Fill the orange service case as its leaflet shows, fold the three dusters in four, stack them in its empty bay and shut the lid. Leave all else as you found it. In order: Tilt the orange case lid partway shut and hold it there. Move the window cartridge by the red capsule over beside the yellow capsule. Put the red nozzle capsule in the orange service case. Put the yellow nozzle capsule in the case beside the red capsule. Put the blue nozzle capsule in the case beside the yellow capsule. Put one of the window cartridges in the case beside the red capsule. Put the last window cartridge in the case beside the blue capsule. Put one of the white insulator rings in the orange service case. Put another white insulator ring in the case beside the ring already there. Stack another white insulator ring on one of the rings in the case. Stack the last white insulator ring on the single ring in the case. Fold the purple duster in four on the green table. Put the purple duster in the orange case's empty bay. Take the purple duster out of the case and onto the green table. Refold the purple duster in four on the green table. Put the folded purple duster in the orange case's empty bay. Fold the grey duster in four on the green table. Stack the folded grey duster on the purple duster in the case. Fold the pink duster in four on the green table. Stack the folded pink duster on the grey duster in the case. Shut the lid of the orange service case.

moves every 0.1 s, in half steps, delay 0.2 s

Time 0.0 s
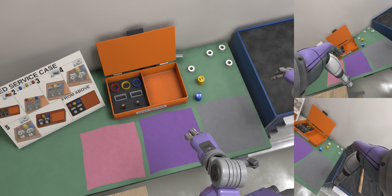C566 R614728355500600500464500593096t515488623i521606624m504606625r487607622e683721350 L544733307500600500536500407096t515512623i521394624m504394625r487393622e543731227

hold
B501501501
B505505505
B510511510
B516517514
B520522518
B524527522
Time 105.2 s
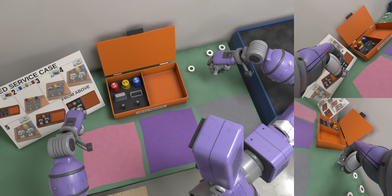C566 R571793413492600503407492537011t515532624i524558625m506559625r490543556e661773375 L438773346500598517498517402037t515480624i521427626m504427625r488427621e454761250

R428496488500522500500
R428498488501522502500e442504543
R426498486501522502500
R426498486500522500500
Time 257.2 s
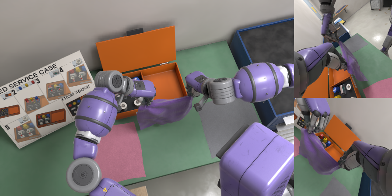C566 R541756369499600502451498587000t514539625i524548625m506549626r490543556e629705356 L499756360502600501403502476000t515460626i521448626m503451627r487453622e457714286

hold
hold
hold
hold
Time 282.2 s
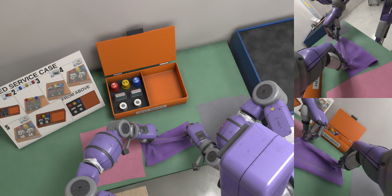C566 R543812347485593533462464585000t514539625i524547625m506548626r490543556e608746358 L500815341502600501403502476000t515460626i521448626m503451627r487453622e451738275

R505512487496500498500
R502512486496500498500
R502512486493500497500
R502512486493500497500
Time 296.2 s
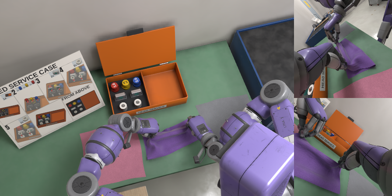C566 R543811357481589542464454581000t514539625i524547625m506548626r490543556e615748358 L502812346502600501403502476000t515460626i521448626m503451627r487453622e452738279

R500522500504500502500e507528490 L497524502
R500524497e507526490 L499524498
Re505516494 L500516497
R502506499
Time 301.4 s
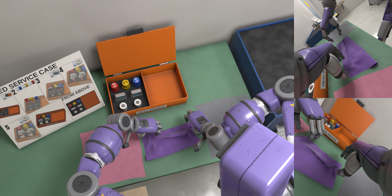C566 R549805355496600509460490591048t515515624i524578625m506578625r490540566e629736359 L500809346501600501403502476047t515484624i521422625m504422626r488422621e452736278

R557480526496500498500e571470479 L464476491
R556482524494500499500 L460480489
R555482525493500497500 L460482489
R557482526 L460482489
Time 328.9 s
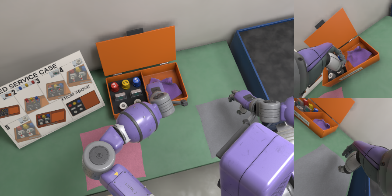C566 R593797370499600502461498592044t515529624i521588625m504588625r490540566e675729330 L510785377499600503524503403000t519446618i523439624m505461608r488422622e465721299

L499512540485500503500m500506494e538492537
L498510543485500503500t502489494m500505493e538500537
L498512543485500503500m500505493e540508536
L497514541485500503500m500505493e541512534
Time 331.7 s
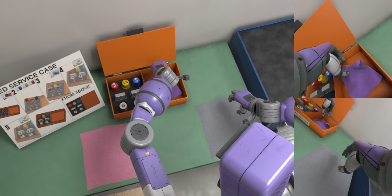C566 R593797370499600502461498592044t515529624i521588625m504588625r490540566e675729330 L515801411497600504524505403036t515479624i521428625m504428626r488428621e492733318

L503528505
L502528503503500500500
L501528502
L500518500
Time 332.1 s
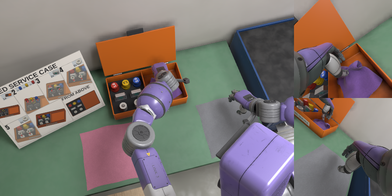C566 R593797370499600502461498592044t515529624i521588625m504588625r490540566e675729330 L516807412498600508524508403036t515479624i521428625m504428626r488428621e493737318

hold
hold
hold
L500512500497500500500
L500526500493500497500
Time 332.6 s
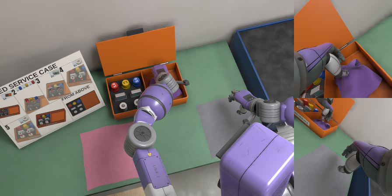C566 R593797370499600502461498592044t515529624i521588625m504588625r490540566e675729330 L516809412498600509524509403036t515479624i521428625m504428626r488428621e494739318

L501534502492500499500
L501532502493500497500
L503522500496500498500
L500514500
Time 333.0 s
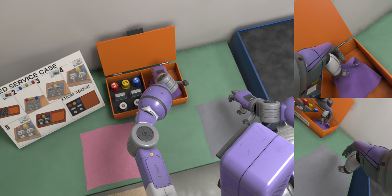C566 R593797370499600502461498592044t515529624i521588625m504588625r490540566e675729330 L516815412499600504524504403036t515479624i521428625m504428626r488428621e498743319

L500508500
L500508500
L500508500r500498501
hold
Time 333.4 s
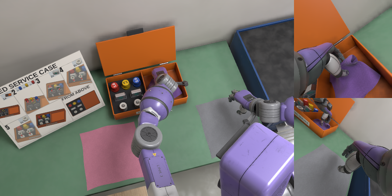C566 R593797370499600502461498592044t515529624i521588625m504588625r490540566e675729330 L516818412499600503524503403036t515479624i521428625m504428626r488429621e499745319

hold
hold
Lt500497500i500503500m500503500r500503500
Lt500495500i500505500m500506500r500505500
Li500505500r500505500
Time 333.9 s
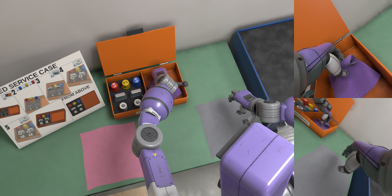C566 R593797370499600502461498592044t515529624i521588625m504588625r490540566e675729330 L516818412500600503524503403035t515478624i521428625m504429626r488427622e500745319

Lt500495500i500505500m500506500r500505500
Lt500495500i500505500m500506500r500505500
Lt500495500i500505500m500506500r500506500
Lt500495500i500505500m500506500r500506500
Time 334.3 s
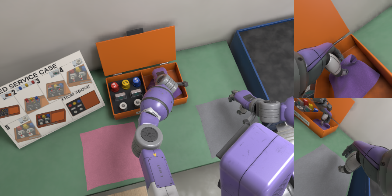C566 R593797370499600502461498592044t515529624i521588625m504588625r490540566e675729330 L516818412500600503524503403022t515474625i521436626m504437626r488435622e500745319

Lt500494500i500505500m500506500r500506500
Lt500494500i500506500m500507499r500506500
Lt500493500i500506500m500507499r500506500
Lt500493500i500506500m500507499r500506500
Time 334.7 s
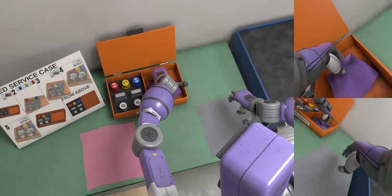C566 R593797370499600502461498592044t515529624i521588625m504588625r490540566e675729330 L516818412500600503524503403013t515470625i521441626m504442626r488441622e500745319

Lt500492499i500507499m500507499r500506500
Lt500491499i500507499m500507499r500506500
Li500507499m500507499r500506499
Lt500496499i500507499m500502499
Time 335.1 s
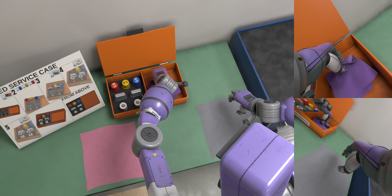C566 R593797370499600502461498592044t515529624i521588625m504588625r490540566e675729330 L516818412500600503524503403004t515466626i521446626m504447627r488448622e500745319

Lt501490497m500505498
Lt501484495i499507497m500506497
Lt502482495i499508497m500507497r500501500
hold
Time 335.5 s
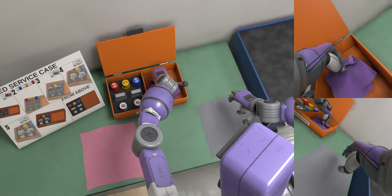C566 R593797370499600502461498592044t515529624i521588625m504588625r490540566e675729330 L516818412500600503524503403001t515465626i522448626m503448627r488452622e500745319

hold
L499504498
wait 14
L501484494t502478492i498512495m501508496
L500464490t503473490i498515494m502510495e477466499
L501450492t503473489e474458498
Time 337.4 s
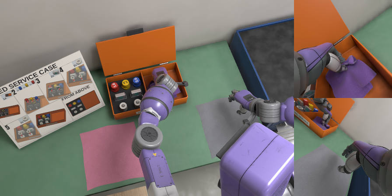C566 R593797370499600502461498592044t515529624i521588625m504588625r490540566e675729330 L516817412500600503524503403000t515464626i522448626m503449627r488452622e499744319

L503450490
L505454489497500500500
L501450492
L503452490
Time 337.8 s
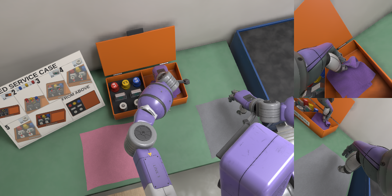C566 R593797370499600502461498592044t515529624i521588625m504588625r490540566e675729330 L516806410499600503524503403000t516464626i524449626m505449627r487452622e493736318

L502452489
L502452486
L503454483e481464491
L505454482
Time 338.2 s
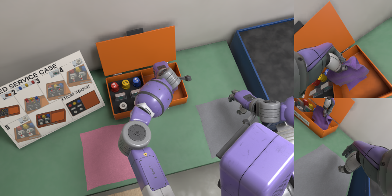C566 R593797370499600502461498592044t515529624i521588625m504588625r490540566e675729330 L517796407499600502524503403000t516464626i524449626m505449627r487452622e489730317

L505454482
L503456480
L504458478
L503460473498504501500
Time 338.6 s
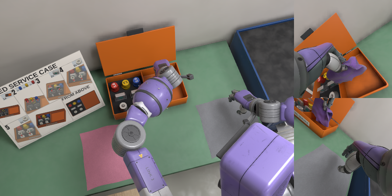C566 R593797370499600502461498592044t515529624i521588625m504588625r490540566e674728330 L518785403499600502524503403000t516464626i524449626m505449627r487452622e485723315

L506464467498508501500
L507472461499512498500e468474476
L506482457499516498500e467478474
L505490452499518498500
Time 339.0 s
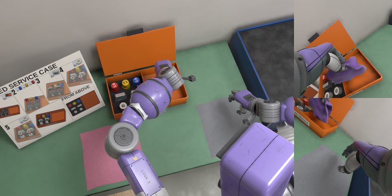C566 R593797370499600502461498592044t515529624i521588625m504588625r490540566e674728330 L519779395500600502518502402000t516464626i524449626m505449627r487452622e479718311

L507494451500520500500
L506500449500520500500i495515494
L507500451498520501500
L505500452497520500500
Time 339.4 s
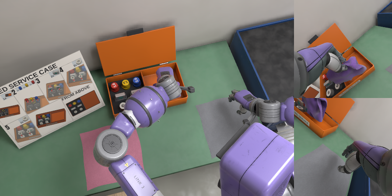C566 R593797370499600502461498592044t515529624i521588625m504588625r490540566e675728330 L520777386500600503505503400000t516464626i523448626m505449627r488452622e472716305

L507500451499522498500e471494469
L506502449500524500500e469496466
L504504450500528500500e472498468
L505506455497528500500
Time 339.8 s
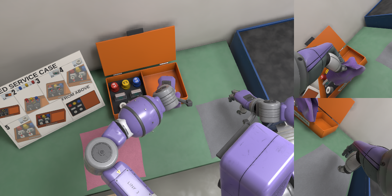C566 R593797370499600502461498592044t515529624i521588625m504588625r490540566e675729330 L521777376500600503489503401000t514464625i518449626m505449627r488452622e465715298

L504506458499530498500
L503510463499530498500
L501510467500530500500
L501510470500532500500
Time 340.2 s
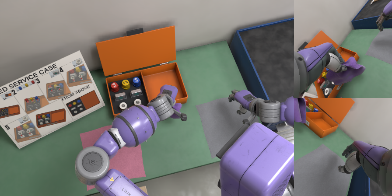C566 R593797370499600502461498592044t515529624i521588625m504588625r490540566e675729330 L522779366501600502465502406000t514464625i518449626m505449627r488452622e460716292

L502512472500532500500
L500512473497532500500
L503512473497532500500e490502485
L502510474500530500500e490504485
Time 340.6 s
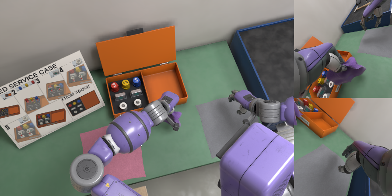C566 R593797370499600502461498592044t515529624i521588625m504588625r490540566e675729330 L523781360501600502447502415000t514464625i518448626m505449627r488452622e457717288

L502510474500530500500e491508487
L502510474500532500500e492512489
L500512476500532500500e493514490
L501514477500530500500e494516492
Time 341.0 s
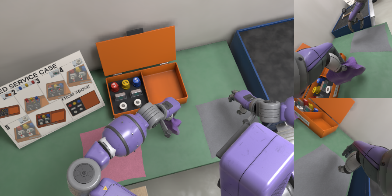C566 R593797370499600502461498592044t515529624i521588625m504588625r490540566e675729330 L523783355501600502429502430000t514464625i518448626m505449627r488452622e455719285

L501514477500532500500
L502512482500532500500
L503514483497532500500
L504514485498530501500
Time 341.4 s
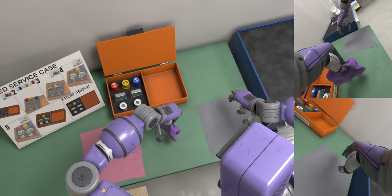C566 R593797370499600502461498592044t515529624i521588625m504588625r490540566e675729330 L523786350502600502415502448000t514464625i518448626m505449627r488452622e454723284

L504516488500530500500
L502516489500532500500
L502514489500530500500
L501508494500518500500
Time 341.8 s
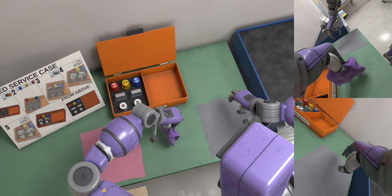C566 R593797370499600502461498592044t515529624i521588625m504588625r490540566e675729330 L524789347502600501405502468000t514464625i518448626m505449627r488452622e455728285

hold
hold
L502500499
hold
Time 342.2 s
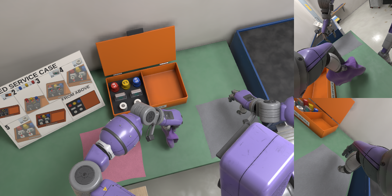C566 R593797370499600502461498592044t515529624i521588625m504588625r490540566e675729330 L524790346502600501403502476000t514464625i518448626m505449627r488452622e455729286

hold
hold
hold
hold
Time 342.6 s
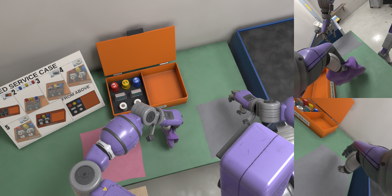C566 R593797370499600502461498592044t515529624i521588625m504588625r490540566e675729330 L524790346502600501403502476000t514464625i518448626m505449627r488452622e455729286

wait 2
L503508500
L508516501e505500507
L510520500
L508518501
L508520501
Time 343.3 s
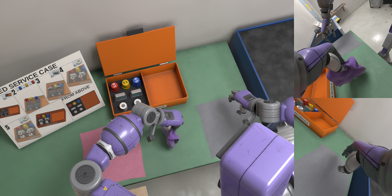C566 R593797370499600502461498592044t515529624i521588625m504588625r490540566e674728330 L525793347502600501403502476000t514464625i518448626m505449627r488452622e456729287

L508518501
L510518500
L510518500
L510518500
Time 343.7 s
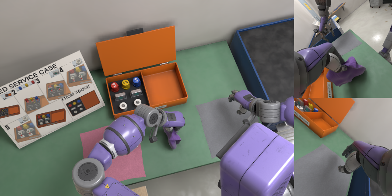C566 R593797370499600502461498592044t515529624i521588625m504588625r490540566e674728330 L527797347502600501403502476000t514464625i518448626m505449627r488452622e457731288

L508518501
L508520501
L508520501
L506520498
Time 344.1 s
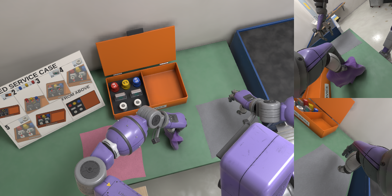C566 R593797370499600502461498592044t515529624i521588625m504588625r490540566e674728330 L529801347502600500403502476000t514464625i518448626m505449627r488452622e458734290

L502520499
L499520498
L497520500e501504502
L496520498
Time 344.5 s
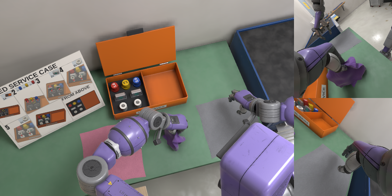C566 R593797370499600502461498592044t515529624i521588625m504588625r490540566e674728330 L530805347502600501403502476000t514464625i518448626m505449627r488452622e459736290

L496520498
L493520497
L492518499
L492518499
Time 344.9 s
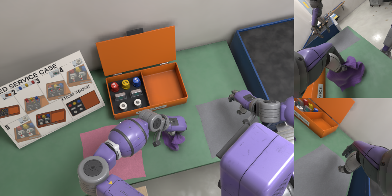C566 R593797370499600502461498592044t515529624i521588625m504588625r490540566e674728330 L529809346502600500403502476000t514464625i518448626m505449627r488452622e459738290

L493520497
L493520497
L492518499
L494512499
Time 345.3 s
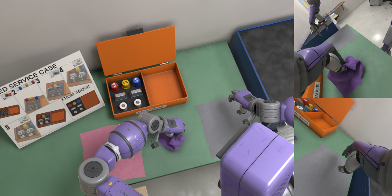C566 R593797370499600502461498592044t515529624i521588625m504588625r490540566e674728330 L527814346502600501403502476000t514464625i518448626m505449627r488452622e459740289

hold
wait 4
Lt502482493i502508497m499503497r499495501
Lt501499498i503492501m499490500r500489500
Lt501510499i502484500m499486499r499480500
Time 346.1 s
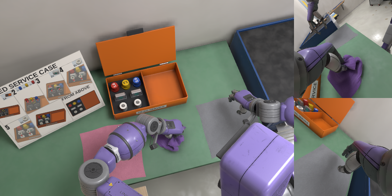C566 R593797370499600502461498592044t515529624i521588625m504588625r490540566e674728330 L527815346502600501403502476000t514464625i518448626m505449627r488452622e459741289

Lt501513499i501481500m500487499r500484500
Lt500513500i501487497m500489499r500489500
Lt500506500i501493499m500494500r501495500
Lt500501500i500498500
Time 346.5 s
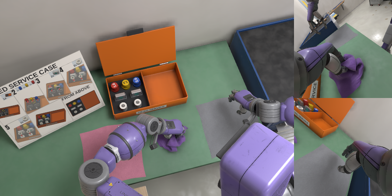C566 R593797370499600502461498592044t515529624i521588625m504588625r490540566e674728330 L527815346502600501403502476023t515473624i521434626m504435625r487433622e459741289

hold
hold
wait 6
L500472500t500503500i500497500m500497500r500497500
L498446501e490468497
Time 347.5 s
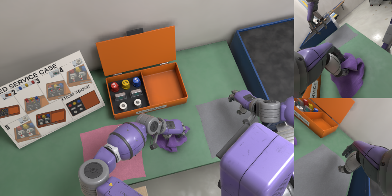C566 R593797370499600502461498592044t515529624i521588625m504588625r490540566e674728330 L527815346502600501403502476030t515476624i521430625m504431625r488430622e459741289

L490438500i500498500e487464489
L477448495e485472482
L457462494e481482469
L444480490e480492465
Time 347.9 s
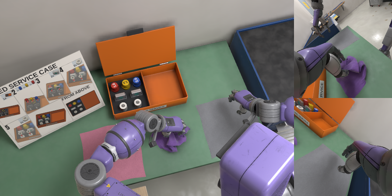C566 R593797370499600502461498592044t515529624i521588625m504588625r490540566e675728330 L524804346502600501403502476036t515479624i521428625m504428625r488427622e456734287

L435488492
L435494492
L434498490
L434496490
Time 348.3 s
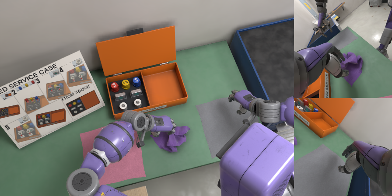C566 R593797370499600502461498592044t515529624i521588625m504588625r490540566e675729330 L510800343502600501403502476036t515479624i521428625m504428625r488427622e452734279

L434498490
L436496489e490494473
L436498489e491492477
L440496491
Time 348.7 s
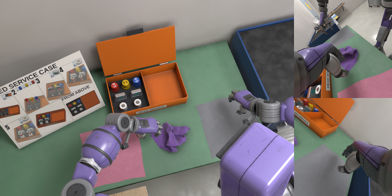C566 R593797370499600502461498592044t515529624i521588625m504588625r490540566e675728330 L498800341502600501403502476036t515479624i521428625m504428625r488427622e449734272

L459500494
hold
hold
hold
